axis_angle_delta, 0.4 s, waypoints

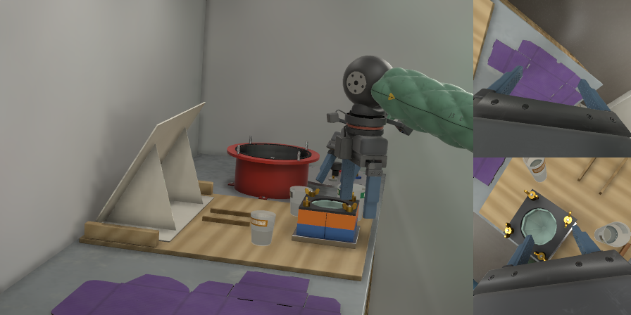R 688 -340 137, 47 21 -86, 41 -91 -1, 76. L 824 196 234, 0 0 -100, 0 100 0, 110. Base. Camera 1301 1446 576, -20 -96 -21, -98 19 7

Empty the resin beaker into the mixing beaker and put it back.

right position: 3.7 -12.2 -1.4; rotation: 0.34 -0.48 0.81 28.7
left position: 0.0 0.0 0.0
base: 0.0 0.0 0.0
